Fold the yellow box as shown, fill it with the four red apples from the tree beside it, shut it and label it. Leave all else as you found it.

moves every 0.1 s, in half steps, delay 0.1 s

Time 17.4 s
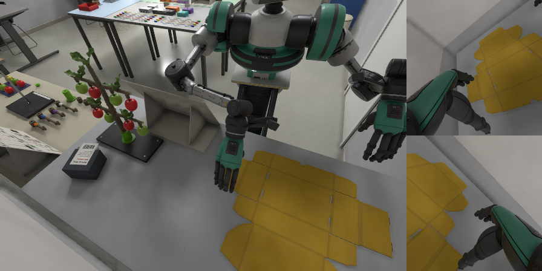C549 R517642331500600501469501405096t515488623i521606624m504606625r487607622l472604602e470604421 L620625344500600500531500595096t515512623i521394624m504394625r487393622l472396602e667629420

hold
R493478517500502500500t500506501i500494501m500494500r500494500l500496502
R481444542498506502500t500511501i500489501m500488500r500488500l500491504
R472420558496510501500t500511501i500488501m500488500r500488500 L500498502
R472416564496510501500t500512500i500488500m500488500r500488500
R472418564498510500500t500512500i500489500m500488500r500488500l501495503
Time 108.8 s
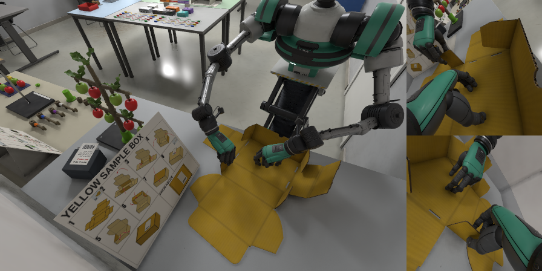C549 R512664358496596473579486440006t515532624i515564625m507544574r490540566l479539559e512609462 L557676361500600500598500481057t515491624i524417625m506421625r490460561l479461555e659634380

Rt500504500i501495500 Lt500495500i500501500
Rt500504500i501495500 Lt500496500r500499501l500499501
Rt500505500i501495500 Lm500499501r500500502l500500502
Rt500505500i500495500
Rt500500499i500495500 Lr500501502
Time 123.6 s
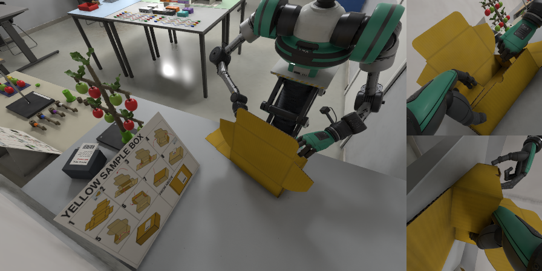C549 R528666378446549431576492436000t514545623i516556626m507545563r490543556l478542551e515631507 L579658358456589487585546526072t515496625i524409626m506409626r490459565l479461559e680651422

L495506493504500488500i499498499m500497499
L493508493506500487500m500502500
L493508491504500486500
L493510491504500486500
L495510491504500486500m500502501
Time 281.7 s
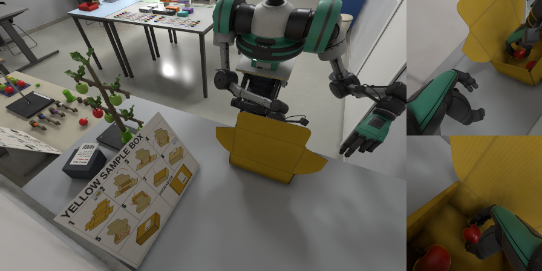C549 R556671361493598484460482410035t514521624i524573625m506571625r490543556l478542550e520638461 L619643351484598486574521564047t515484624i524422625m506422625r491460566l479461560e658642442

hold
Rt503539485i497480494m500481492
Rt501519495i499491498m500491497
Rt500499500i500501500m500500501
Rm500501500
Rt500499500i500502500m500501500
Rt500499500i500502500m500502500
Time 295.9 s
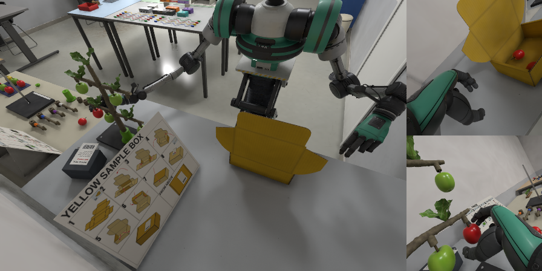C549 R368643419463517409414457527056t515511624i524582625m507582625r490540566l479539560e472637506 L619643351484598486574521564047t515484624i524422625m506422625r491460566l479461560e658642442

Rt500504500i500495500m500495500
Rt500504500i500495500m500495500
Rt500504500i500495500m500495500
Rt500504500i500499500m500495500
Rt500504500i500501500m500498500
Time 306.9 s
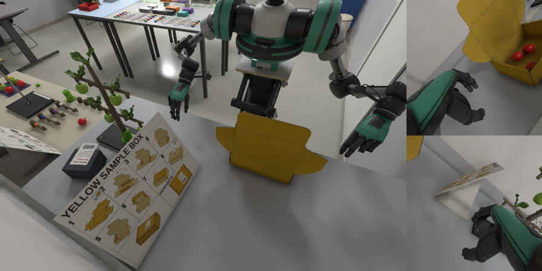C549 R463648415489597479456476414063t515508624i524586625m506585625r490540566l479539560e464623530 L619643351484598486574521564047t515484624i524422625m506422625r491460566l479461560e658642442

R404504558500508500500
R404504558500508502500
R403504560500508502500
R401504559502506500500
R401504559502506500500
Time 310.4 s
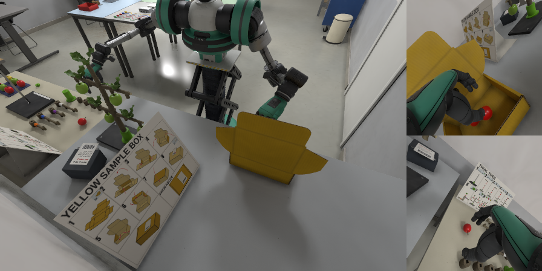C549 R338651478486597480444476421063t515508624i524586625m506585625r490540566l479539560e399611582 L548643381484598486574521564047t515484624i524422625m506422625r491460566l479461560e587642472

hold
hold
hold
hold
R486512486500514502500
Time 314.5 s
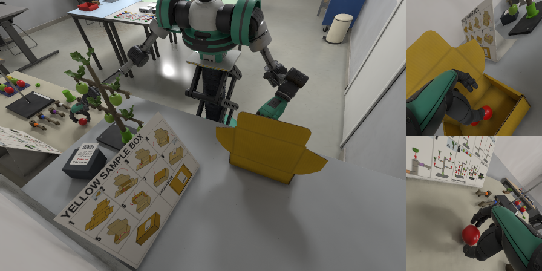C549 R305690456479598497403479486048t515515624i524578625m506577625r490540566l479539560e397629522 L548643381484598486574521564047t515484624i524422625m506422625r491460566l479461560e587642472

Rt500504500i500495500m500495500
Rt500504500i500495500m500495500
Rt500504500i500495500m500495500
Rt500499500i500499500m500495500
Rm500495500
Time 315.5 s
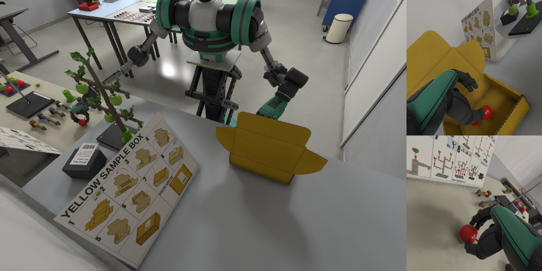C549 R305690456479598497403479486034t515521624i524571625m506568625r490540564l479539557e397629522 L548643381484598486574521564047t515484624i524422625m506422625r491460566l479461560e587642472

Rr500500497
Rt503530490r500500497l500500498
R500498500t504531489i497483495r500500497l500500498
R500486500
R500470500t504532489i497482495m500486494r500501497l500501498
R500462502t504533489i498481495m501485494l500501498
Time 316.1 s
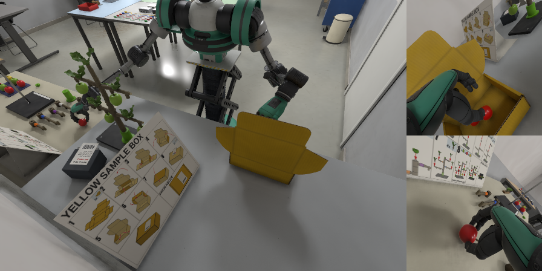C549 R305688456479598497403479486033t515522624i524571625m505568625r490540559l479540553e396629523 L548643381484598486574521564047t515484624i524422625m506422625r491460566l479461560e587642472

R500464502i498481494
R500478500t504535488i498480494r499501499l500501499
Rm500484493l500501499
hold
Rt504535487r500502499
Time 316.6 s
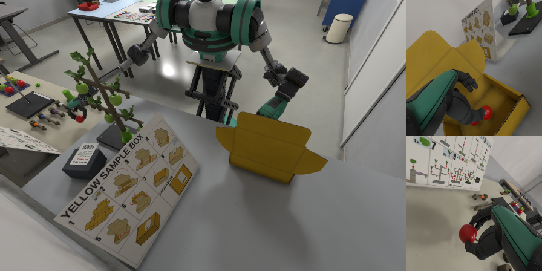C549 R305682456479598497403479486033t515522624i525571625m506568625r490541557l478542551e396629525 L548643381484598486574521564047t515484624i524422625m506422625r491460566l479461560e587642472

R504494501500498500500
R531468511500492500500e493506556
R559442522498484500500e493508596
R575428526498478500500t504537486i497479493m499483493
R577424526500476498500t505541483i496477492m499481492
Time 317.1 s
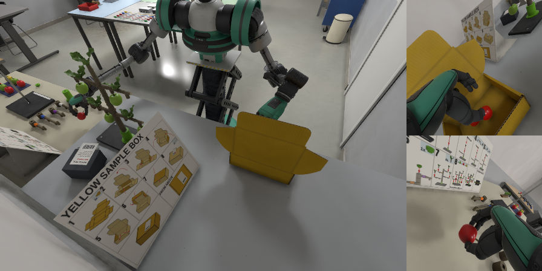C549 R311676458479598496404479481032t515522624i525571625m507568625r490543556l478542551e395630536 L548643381484598487574521564047t515484624i524422625m506422625r491460566l479461560e587642471

R579426525500476498500
R580430521500476498500
R583438515501476496500
R588448508503474496500
R597462499502472498500
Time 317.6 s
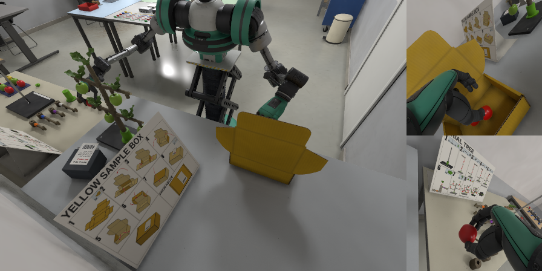C549 R333657464480598491411478460032t515522624i524571625m507568625r490543556l478542551e395625558 L548643381484598486574521564047t515484624i524422625m506422625r491460566l479461560e587642471

R603472492500470498500
R605476486501470496500e503488529
R606478484501470496500e501488520
R606480484500470498500e501490516
R605478486500470498500
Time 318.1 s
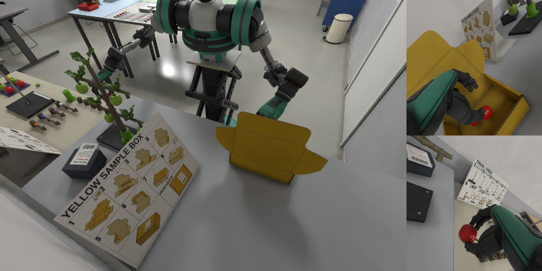C549 R360649461484598487425480438032t515522624i524571625m506568625r490543556l478542551e396622567 L548643381484598486574521564047t515484624i524422625m506422625r491460566l479461560e587642471

R606478484502470498500
R605482478502470498500
R599486461500472498500
R593492448501476496500
R591496439500476498500
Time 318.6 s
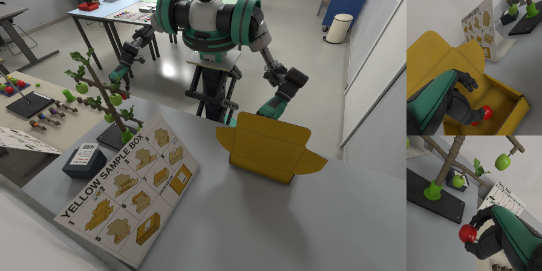C549 R388644455488598485444480420032t515522624i524571625m506568625r490543556l478542551e395622565 L548643381484598486574521564047t515484624i524422625m506422625r491460566l479461560e587642472

R591498438500476498500
R593496440500478498500
R593496440500478498500
R593496440500476498500
R591496439500476500500
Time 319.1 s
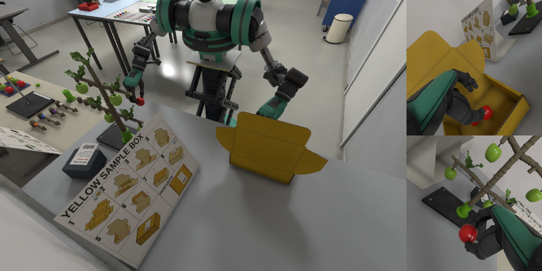C549 R413644439493598484462482409032t515522624i524571625m506568625r490543556l478542551e397632544 L548643381484598486574521564047t515484624i524422625m506422625r491460566l479461560e587642472

R590496441500478500500
R584496444500480498500
R554496466498486498500
hold
R500500502
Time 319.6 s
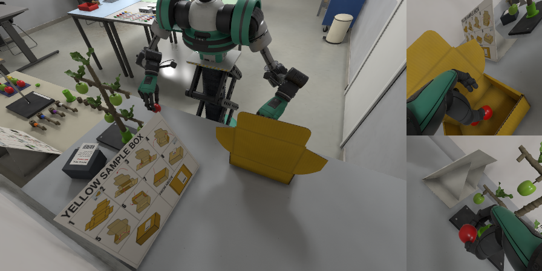C549 R434643425496599483479483404032t515522624i524571625m506568625r490543556l478542551e404637524 L548643381484598486574521564047t515484624i524422625m506422625r491460566l479461560e587642472

hold
Rt506541482
hold
B500501500
B499505500
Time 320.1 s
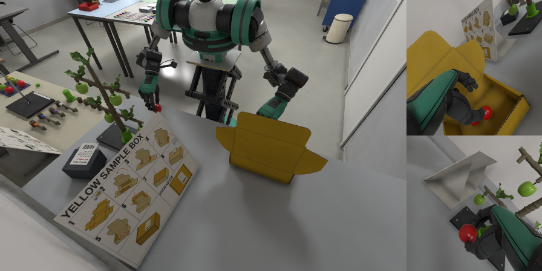C549 R434643425496598483479482404032t516522624i524571625m507568625r490543556l478542551e404637524 L548643381484598486574521564047t515484624i524422625m506422625r491460566l479461560e587642472

B498511500
B498517501
B497523501
B496528501
B495533501
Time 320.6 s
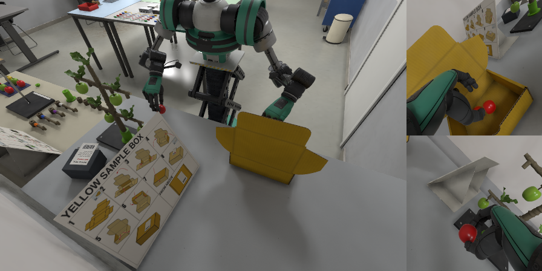C549 R441643422497598483479482404032t516522624i524571625m507568625r490543556l478542551e411637522 L554643379484598486574521564047t515484624i524422625m506422625r491460566l479461560e594642469

B495538501
B494543501
B494546501
B493549502
B493552502
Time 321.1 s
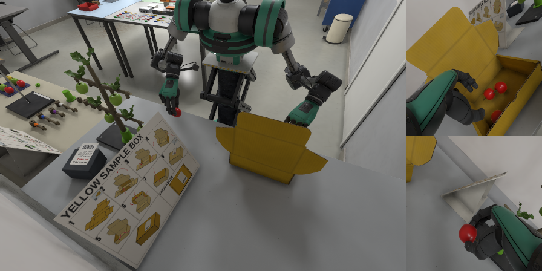C549 R461643415497598483480482404032t516522624i524571625m507568625r490543556l478542551e431637515 L575643372484598486574521564047t515484624i524422625m506422625r491460566l479461560e614642463

B493554502
B493556501
B492556501
B492556502
B492556502
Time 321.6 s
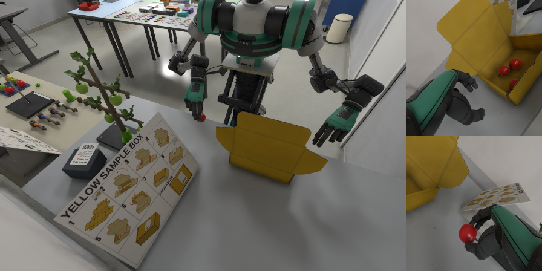C549 R490643405497598483480482404032t516522624i524571625m507568625r490543556l478542551e459637504 L604643362484598486573521565047t515484624i524422625m506422625r491460566l479461560e642642453

B492555502
B493552502
B493549502
B494547501
B494543501
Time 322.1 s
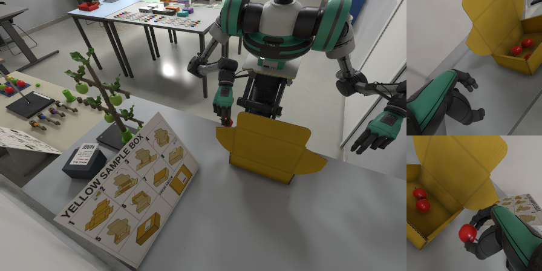C549 R518643395497598483481482403032t516522624i524571625m507568625r490543556l478542551e486637494 L633643353484598486573521565047t515484624i524422625m506422625r491460566l479461560e670642445

B495539501
B495534501
B496529501
B497524501
B498519501
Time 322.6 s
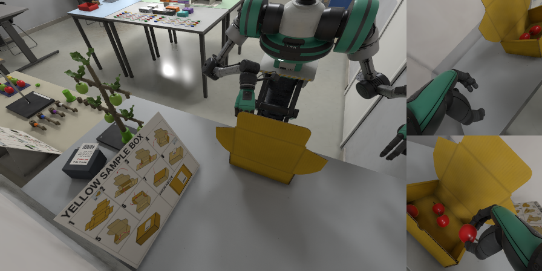C549 R538643388497598483481482403032t516522624i524571625m507568625r490543556l478542551e505637487 L653644347484598486573521566047t515484624i524422625m506422625r491460566l479461560e689642439

B498512500
B499506500
hold
hold
hold
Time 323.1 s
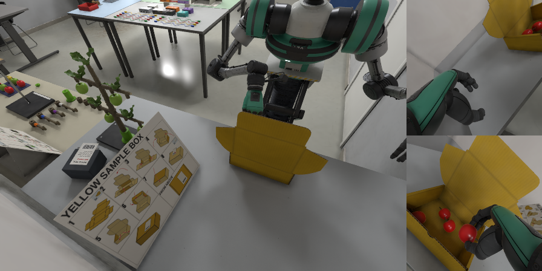C549 R543643386497598483482482403032t516522624i524571625m507568625r490543556l478542551e511637485 L658643345484598486573521566047t515484624i524422625m506422625r491460566l479461560e695642437

hold
R499502494 L496498501500502502500i500501500
R488520462 L463492504494512509500t500494500i500506500m500506500
R477540428t505540483i497476492 L428486509489524517500t500489500i500512500m500511500
R476562423500498500500 L412484508487530520500t500489500i500512500m500512500
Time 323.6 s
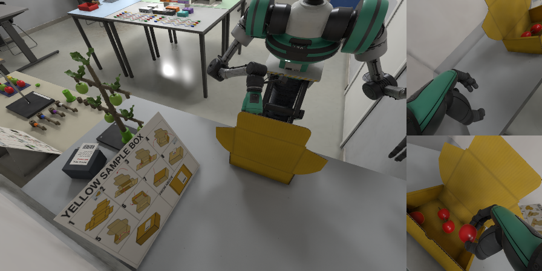C549 R541646381497598483482483403032t516522624i524571625m507568625r490543556l478542551e513637481 L652642346479597484575526560041t515482624i524425625m506425625r491460566l479461560e693643436

R483576439 L412484508487530520500t500490500i500512500m500512500
R492576464 L413484510486530522500t499490500i500511500m500512500
R497570483 L419484511487528520500t499490500i500506500m500505500
R499562496 L448488508492518513500t500497500i499504500m500505500
R500554500500500502500 Lt500497500m500502500
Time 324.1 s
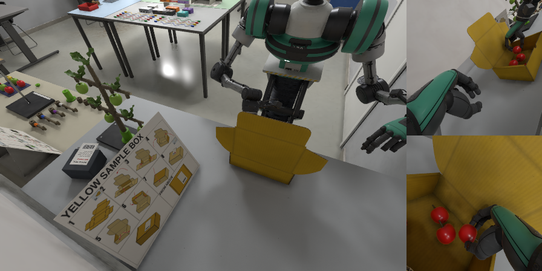C549 R538663369497599483482483403032t516522624i524571625m507568625r490543556l478542551e516639480 L631638348459590482582544537010t515467624i524441626m506441625r491460566l479461560e686646434

R500532500 Lt501496498i499505499m500504499l500500499
Lt500499500i500501500m500501500l500501500
Lt500496499i500503499m500502499l500500499
Lt501491497i499504498m500504498r499499498l500500498
Lt500501500i500499500m501500500r499500500l500499500
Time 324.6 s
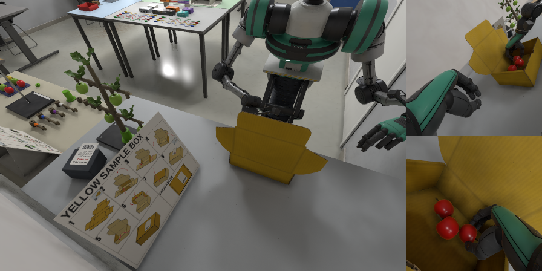C549 R538669369496598482482482403032t516522624i525571625m507568625r490543556l478542551e517641481 L628637349457588482582547534002t515462624i523445625m506444625r491460566l479461559e686646433

Lt500503501m500498501r500500501l500500501
hold
L498500498
hold
hold
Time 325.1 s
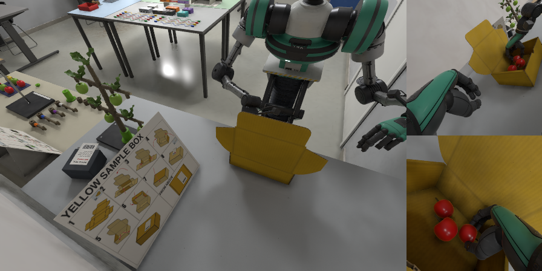C549 R538669369496598482482482403032t516522624i525571625m507568625r490543556l478542551e517641481 L628637349457588482582547534004t515463624i523444625m506444625r490460566l478461560e686646433

hold
hold
hold
hold
Rt504537487i497478493m499482493 L476502484498512512500
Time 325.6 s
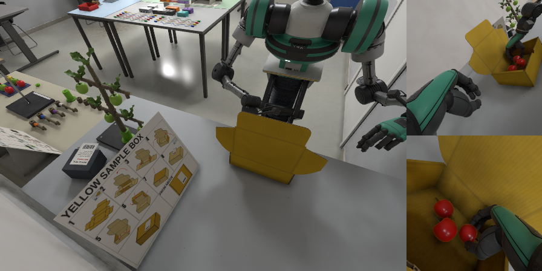C549 R538669369496598482482482403032t516522624i525571625m507568625r490543556l478542551e517641481 L628637349457588482582547534004t515463624i523444625m506443625r490460566l478461560e686646433

R500502500t502518496i498490498m499492497 L454504470497524522500
R502466500t500499500i499500500m501500500 L443504463494528525500
R507424505i500501500m500501500e484484485 L443504463494526525500
R521402522t500499500i500502500m501502500 L445502465494526525500
R533412534t500499500i500502500m500503500 L445502467494526525500
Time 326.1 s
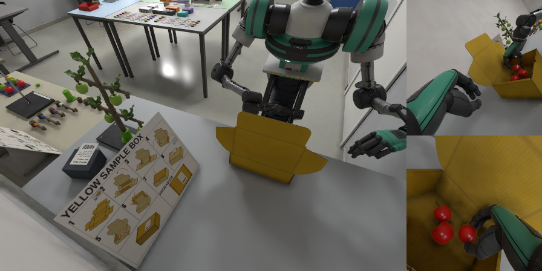C549 R538662369496598483482482403036t516520624i524572626m507569625r490543556l478542551e516639480 L616638342439579489577561517005t515463624i523444625m506443625r490460566l478461560e678646423

R525448524t500497500i500504500m500504500 L445504465494528525500
R511482508t500492500i500509500m500509500r500498504l501498502 L448504467496526524500
Rt500493500i500507500m500509500r500499504l501497503 L467502479498514514500
R500500500500500498500t500496500i499503500r500498507l500499504 L487502492499504504500
Rr500500504l500499503
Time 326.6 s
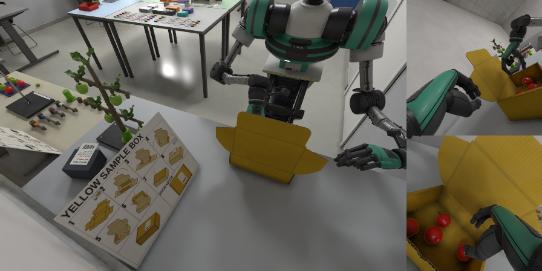C549 R543650374496598483482483403051t516513624i524580626m507578625r490541559l479540553e515638478 L602639334424564502564576499005t515463624i523444625m506443625r490460566l478461560e665641409

Rr500500504
Rr500500502l500500502
Rt499501500r500500502l500500502
Rr500500502
Rl501500502
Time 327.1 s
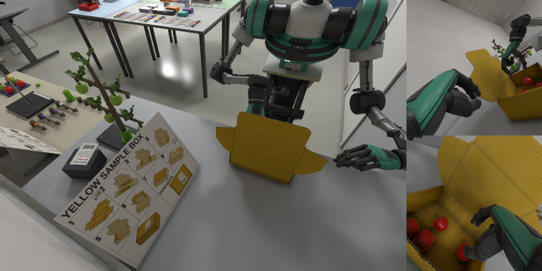C549 R543650374497598483482483403052t515513624i524580626m507581625r490541564l478539557e515638478 L602639334424564502564576499005t515463624i523444625m506443625r490460566l478461560e665641409

Rr500499501
Rl501500502
R501500504502492500500t500506500i500494500m500494500l500500501 L494500487
R507500509504476503500t500511500i500489500m500489500 L482502461
R508500511506466503500t500512500i500488500m500488500 L473504441
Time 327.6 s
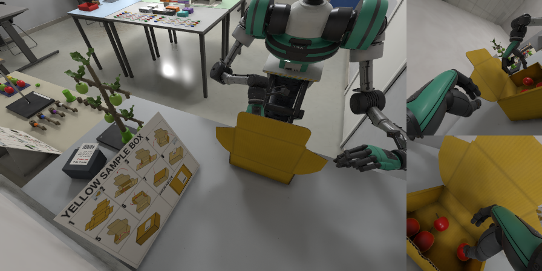C549 R544650375497599484487483402046t515516624i524577626m507578625r490540566l479539559e514637479 L601639332424564502564577499005t515463624i523444625m506443625r490460566l478461560e663638406

R508500513508462501500t500511500i500487500m500488500 L470504434
R508500513508462501500t500510500i500487500m500488500 L466506456
R510498514506462501500t500510500i500494500m500489500 L460508494
R510498516506464501500t500509500i500494500m499494500 L456510521
R510498514506464501500t500503500m499497500 L455510531
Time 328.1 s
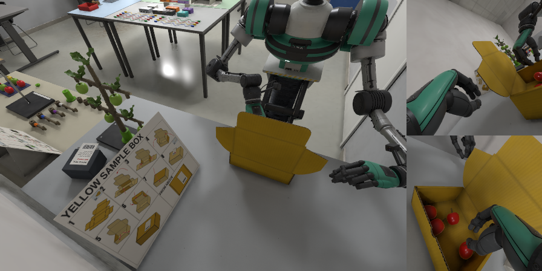C549 R546650378499599489518489402014t515531624i524560626m507560626r490540566l479539559e509634480 L593641322423564503564577499005t515463624i523444625m506443625r490460566l478461560e657631398

R510500514508462501500i500498499m500498499 L464508525
R510502514508462501500t501505498i499496498m500496498r500500499l500500499 L484504512
R510500514508462501500t500502500i500499500m500499500r500500501l500500501
R510500514508462501500r500500501 Li500499500
R510500514506462501500m500502501r500500501l500500501
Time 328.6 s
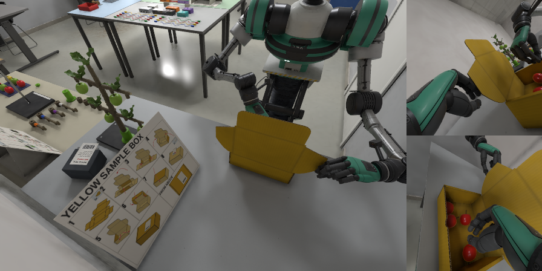C549 R549650382501600495551496414003t515538623i523556625m506555624r490540566l478539559e506630478 L586642327424565502565576499005t515463624i523444625m506443625r490460566l478461560e655636402

R512500514506464501500
R509510509506472501500
R503534507504486501500
R502550502
R500554502
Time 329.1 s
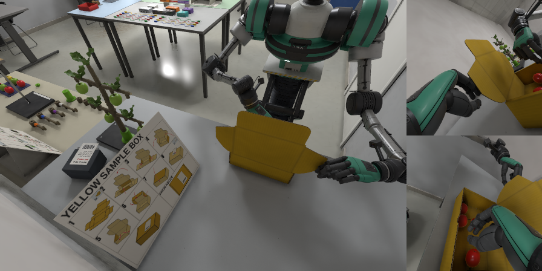C549 R551654385500600500573500431005t515537624i524556626m506557625r490540567l478539560e506629476 L586642327424564502564576499005t515463624i523443625m506443625r490460566l478461560e655636402

R500552502
R500554502
R502552500
R500552500
R500550500
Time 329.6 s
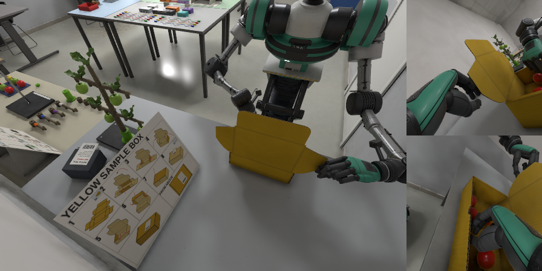C549 R551668385500600500572500431005t515537624i524556626m506557625r490540567l478539560e508632479 L586642327424564502564576499005t515463624i523443625m506443625r490460566l478461560e655636402

R500548502
R500536502
Ri500501500
L497504495
Ri500501500 L497504493500500500500i501500500
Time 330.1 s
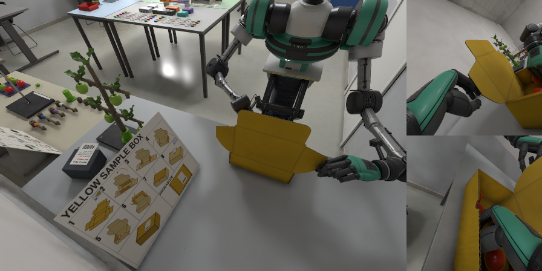C549 R551674385500600499572499431005t515536624i523556625m506557625r490540567l478539560e510634480 L586642328423564502564577498005t515463624i523443625m506443625r490460566l478461560e655635402

hold
Ri500501500
hold
Ri501501500 Li499500500
Ri501501500 L497502493
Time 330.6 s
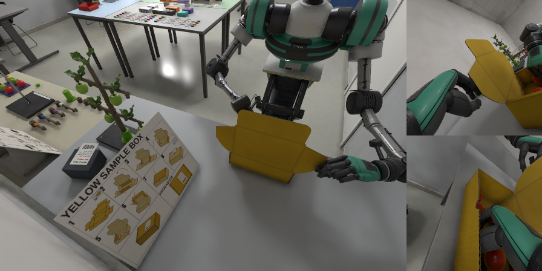C549 R551674385500600499572500431005t515537624i523557625m506557625r490540567l478539560e510634479 L586642327423564502564577498005t515463624i524443625m506443625r490460566l478461560e655635402

L497502491
hold
hold
Ri500501501
Rm500499500
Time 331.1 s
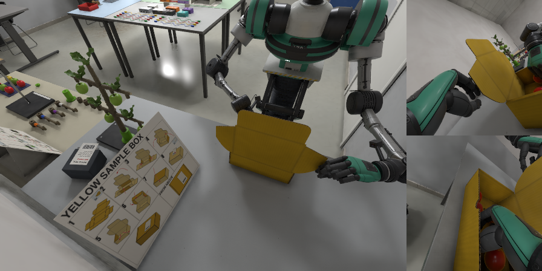C549 R551674385500600499572500431005t515537624i524557625m506557625r490540567l478539560e510634479 L586642327423564502564577498005t515463624i523443625m506443625r490460566l478461560e655635402

hold
hold
hold
Ri500502501m500501500
Rt499501501
